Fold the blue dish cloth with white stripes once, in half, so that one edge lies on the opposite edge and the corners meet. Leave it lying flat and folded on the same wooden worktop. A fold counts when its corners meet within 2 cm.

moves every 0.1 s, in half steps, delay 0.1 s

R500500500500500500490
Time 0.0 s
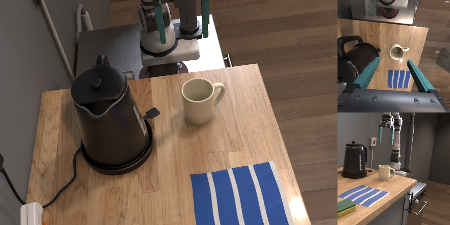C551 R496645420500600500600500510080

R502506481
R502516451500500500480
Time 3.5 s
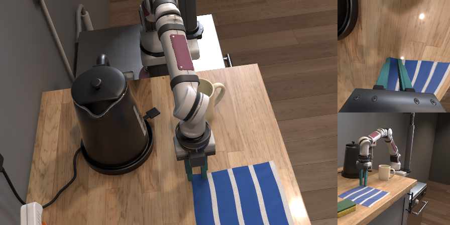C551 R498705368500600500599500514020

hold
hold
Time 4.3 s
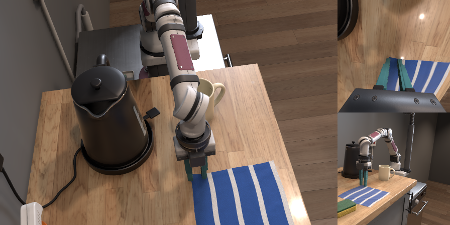C551 R498705368500600500599500514020

R502506501500500500497
hold
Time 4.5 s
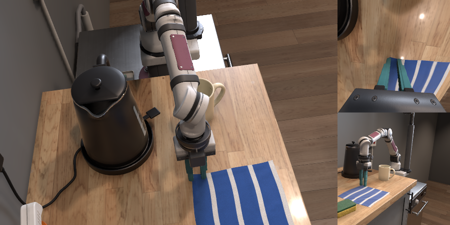C551 R498705368500600500599500514017

R500506500500500500497
hold
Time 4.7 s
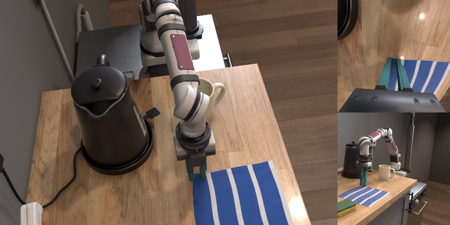C551 R498705368500600499599500514015

R499506502502500501497
hold
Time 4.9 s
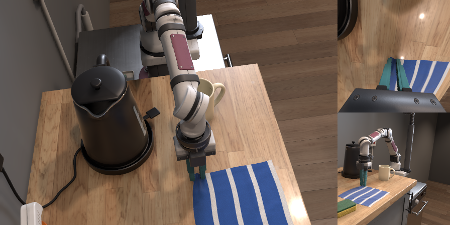C551 R498705368500600499599500514012

R500506500500500500497
hold
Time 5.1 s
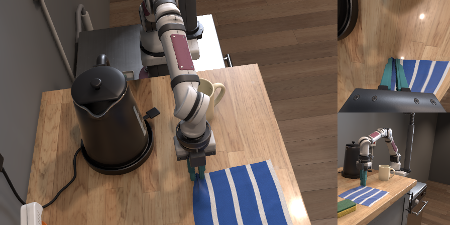C551 R498705368500600500599500514009

R500506500500500500497
hold
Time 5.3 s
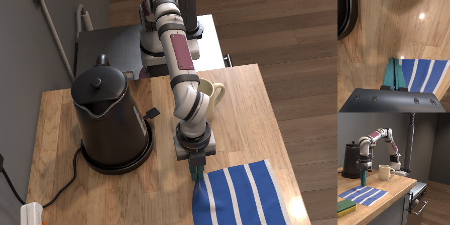C551 R498705368500600499599500514003

hold
R499506502502500501507
hold
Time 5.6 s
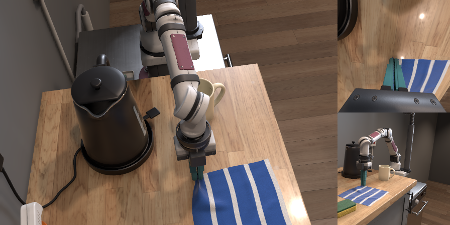C551 R498705368500600500599500514002

hold
R500506500
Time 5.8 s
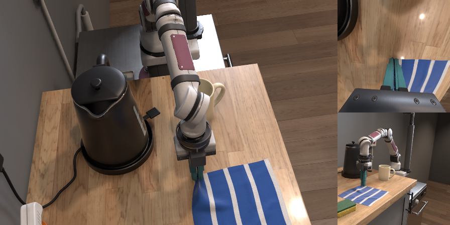C551 R498705368500600500599500514002

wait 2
R504490498497498500500
R512472494495498504500
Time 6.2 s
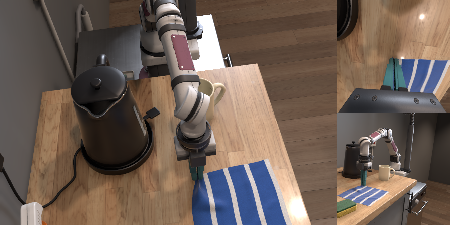C551 R498705368500600500599500514002

R529458489489498507500
R544456483485498513500
